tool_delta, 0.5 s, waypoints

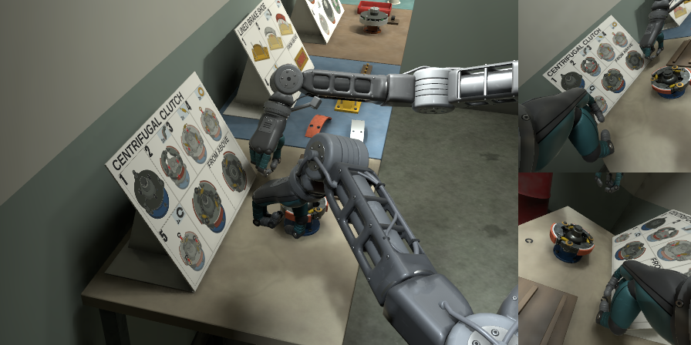R 29 761 1168, 0 100 -1, -49 0 -87, 3, tips 18 33 107, 19 58 107, 7 45 64, -10 42 58. L 40 642 797, 0 100 -1, 80 0 -60, 7, tips 17 -31 107, 18 -63 108, 6 -43 74, -10 -40 66. Base. Camera 802, 0 55 84, 100 -1 0

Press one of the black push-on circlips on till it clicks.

R568598443500500435498t501504498i501496498m500500500r500500500 L500500500500500500501t500500500i500500500m500500500r500500500 B500500500
